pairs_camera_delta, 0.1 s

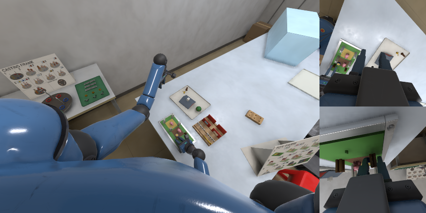R 144 262 842, -40 -14 91, -83 48 -29, 24. L 13 -166 808, 5 43 90, 53 -78 34, 36. Base. Camera 893, 0 -53 -85

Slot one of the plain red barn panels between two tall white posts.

R: position x=-1 y=-5 z=-7 | L: position x=+0 y=+0 z=+0 | base forward=+0 left=+0 turn_left=+0.0
